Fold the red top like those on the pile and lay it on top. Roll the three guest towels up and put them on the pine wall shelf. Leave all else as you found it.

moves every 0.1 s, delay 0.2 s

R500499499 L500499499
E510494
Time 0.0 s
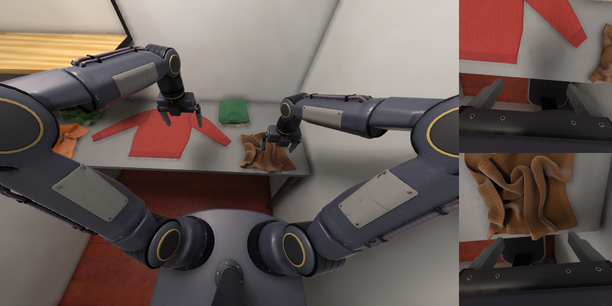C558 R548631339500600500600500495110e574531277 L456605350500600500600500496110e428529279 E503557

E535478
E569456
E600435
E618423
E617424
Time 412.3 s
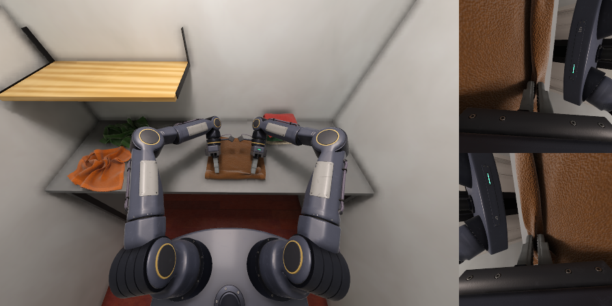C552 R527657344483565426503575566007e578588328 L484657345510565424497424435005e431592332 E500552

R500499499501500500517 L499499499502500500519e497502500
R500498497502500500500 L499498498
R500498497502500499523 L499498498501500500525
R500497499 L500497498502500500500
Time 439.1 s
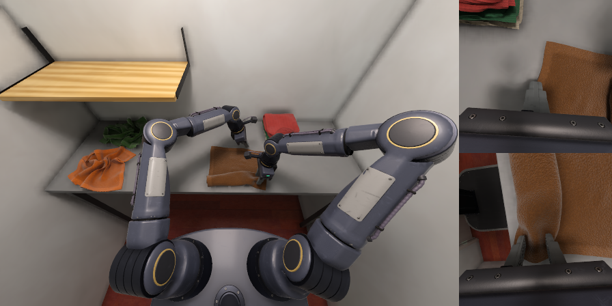C552 R532654334483598494501506600050e588549295 L520652381542591500499500400000e438580330 E500552

R503486499502501510500 L459487465500500492500
R503493500502501510506 L459491465500500492518
R503497499502500510500 L464495466499500492500
R503498499501500511505 L468497468499500492508
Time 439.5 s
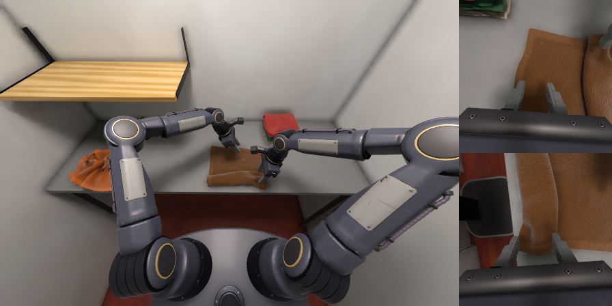C552 R534648335471596498501503600062e594547288 L504646368551586500499501400047e417572320 E500552

R503498500501500512500e522513492 L471499469500501493500
R503499500501500513506 L471500469500501493507
R503499499501500514500 L472501468500500492500
R503499498501500515506 L473501467499500492507
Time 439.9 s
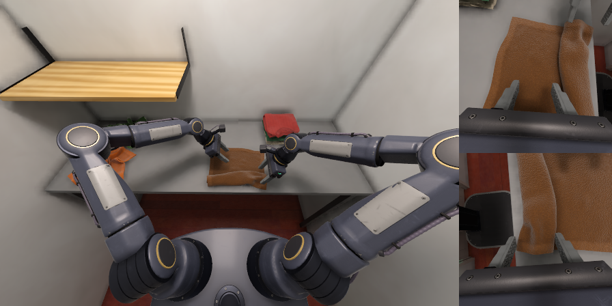C552 R535647335455589499501501600073e602552284 L492646356560580500499501400062e400571309 E500552

R503499499501500515500 L474500468499500492500
R503499499501501516505 L474501468500501492507
R503499499500500517500 L476502467500501492500e467517465
R503499499500500517500 L478502468500500492500
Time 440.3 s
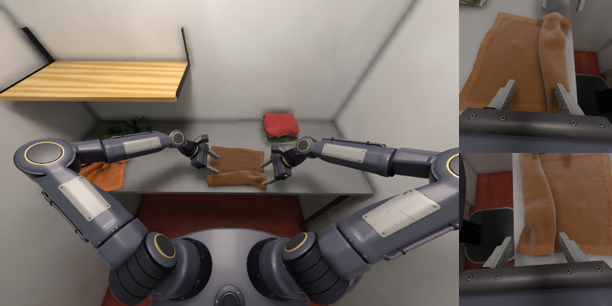C552 R536647335440580500501500600083e612560280 L482646344568573500500500400075e386574295 E500552

R502499500500500511500 L487501480500500495500
L495500492
hold
hold
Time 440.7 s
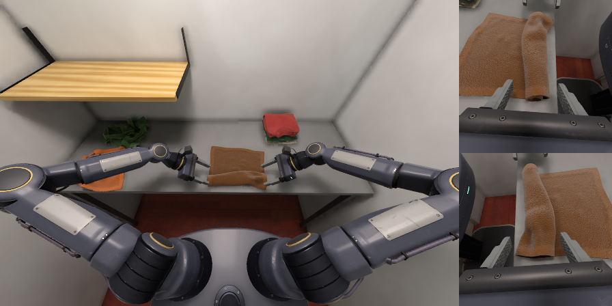C552 R537647335425567500501500600084e619570278 L475647334574567500499501400076e377579286 E500552

hold
hold
R497505498500500500505 L505506498500500500497
R493511497500500500510 L511512497500500500495
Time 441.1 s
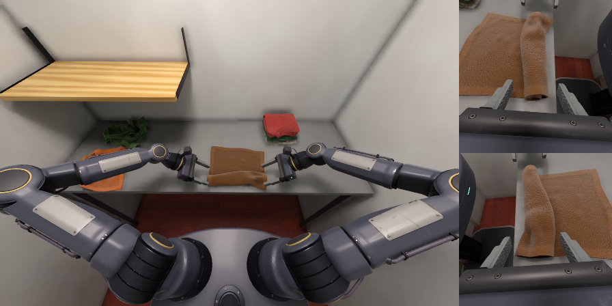C552 R537647335426567500501500600084e619570278 L475647334574567500499501400076e378579286 E500552

R492515497 L513515497
R493515497501500500514 L511515498500500500500
R495516497 L508515498500500500496
R495516498 L506516498
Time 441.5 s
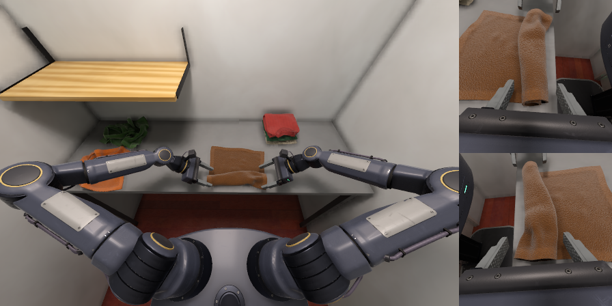C552 R534653334425567501501500600098e620573281 L480653334574567499499500400068e379581291 E500552

R496516499 L504515499
R497514500500500500485 L503515499500500500490
R499509500 L502510500
R500503502500500500470 L501503501500500500491
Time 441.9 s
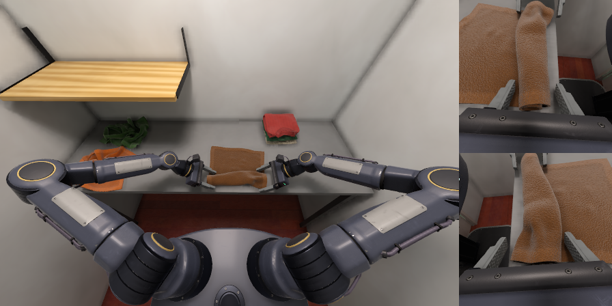C552 R532660334425566501501500600095e620578284 L482660333574567499499500400058e380585294 E500552

R500500503 L499500502
R500500505500500499490 L499500503500500500490
R500500507500500499490 L500500506
R500500508500500500490 L500500506500500500490
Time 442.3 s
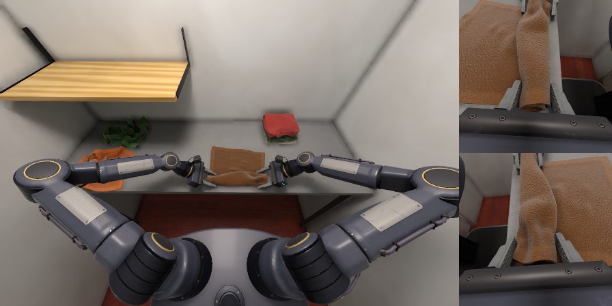C552 R533660336426567501501499600058e620578286 L482660335574567499499500400039e380586295 E500552

R500500508499500500490 L500500506
R500500508499500500490 L500500506500500500490
R500500507500500500490 L500500506
R500500506500501500490 L500500505499500500490
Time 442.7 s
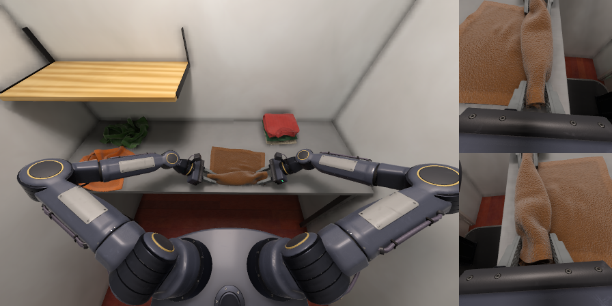C552 R533660339425567500501500600038e619579288 L482660338575567499499501400020e381587297 E500552

R500500505500501500490 L500500504500500501490
R500500504500500500490 L500500503500500501493
R500500502500500500490 L500500502500500500493
R500500500500500499490 L499500501500499500494
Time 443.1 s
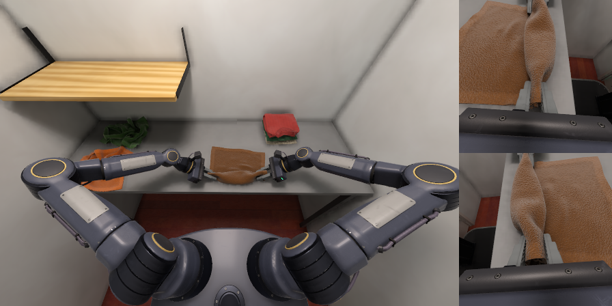C552 R533660341425566501501500600024e619580289 L482660339574567499499500400012e381587298 E500552

R499501499500500499490 L499500500500499500494
R499501499500500500491 L500500499500500500494
R500500499500500500492
R500500499500500500493
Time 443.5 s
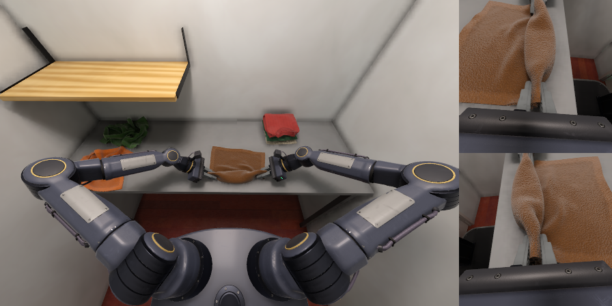C552 R533660342425567501501500600014e619580289 L482660340575567500499500400012e381587298 E500552

R500501499500500500493
hold
hold
R500493499496503504500 L499494501495497496500
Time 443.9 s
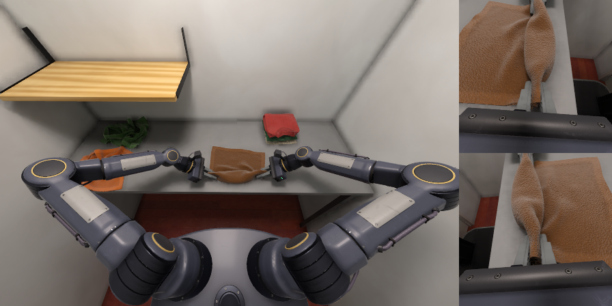C552 R533660342425566501501500600014e619580289 L482660340575567500499500400012e381587298 E500552

R500487498491507509500 L499487502491493491500
R500483498488510512500 L499483503488490489500
R500484498486511511500 L500484503486490489500
R500487499484511509500 L500487503483489490500
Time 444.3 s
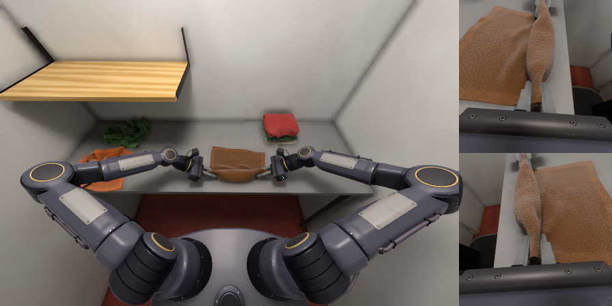C552 R533655341418557501510513599013e621582286 L482655341582558500508487401012e378591295 E500552

R500490500481511508500 L499490502481488492500
R500493499480512506500 L499493502480488495500
R501496499478513505500 L500495501478488496500
R501497499476514504500 L500497501476487497500
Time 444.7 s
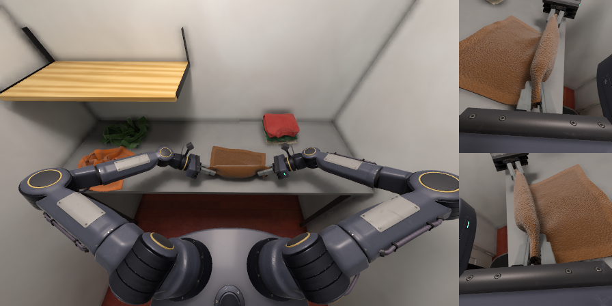C552 R533652341413549501523539589013e622583285 L482652342587549499521461410011e377594293 E500552

R501497500474514503500 L499498501474486497500
R501497500472515503500 L498498502472485497500
R501498500470515503500 L498498501470484498500
R502498500468516503500 L498498501468484498500
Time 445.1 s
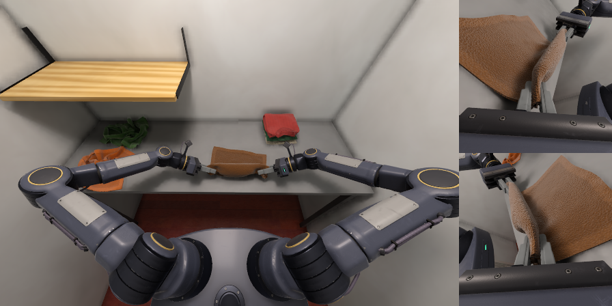C552 R533651341411546501534565567013e620580286 L482651343589545499533434432011e378591294 E500552

R502498501466517502500 L498498501466483498500
R502499501465517502500 L497498501465483499500
R503499501463518501500 L497498501463481499500
R503499501461519501500 L497499501461481500500
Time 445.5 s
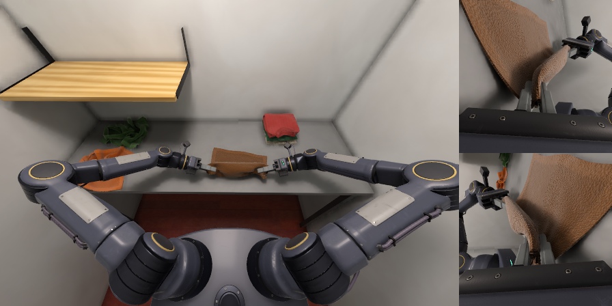C552 R532650342409542500542590515012e617576289 L482650343591542498541410484011e381586296 E500552

R503498501459520501500 L497499501459480500500
R504499501457521501500 L496499502457479500500
R504499502455521500500 L496500501455479500500e510484504
R504500502453522500500 L495500501453478501500e512483504
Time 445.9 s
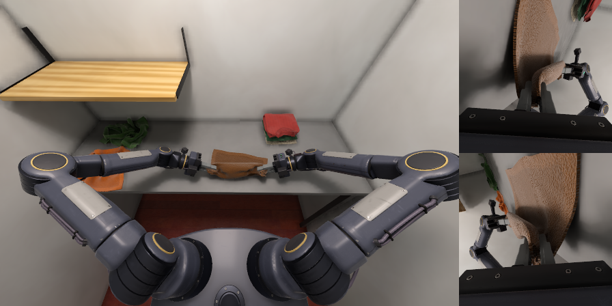C552 R532650342409540500536581453012e612571293 L482650343592540498536419546011e385580298 E500552

R505500502456521500500 L495500500455479501500
R505500501470514499500 L495500500470486501500
hold
L495500501498498502500
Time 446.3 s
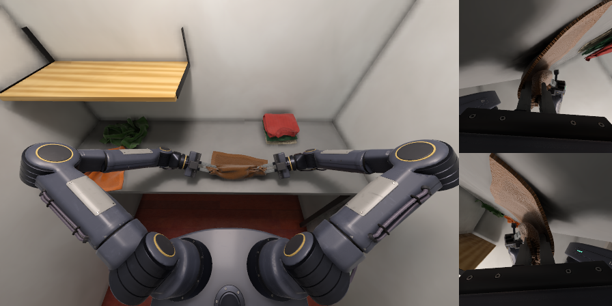C552 R532650343408540500520546414011e607567296 L482650343592539498522453586011e389574301 E500552

R505500500500501499500 L495500500
L495500500499498502500
R503500500492505499500 L496500500491495502500
R500499500480510498500 L499500501480490502500
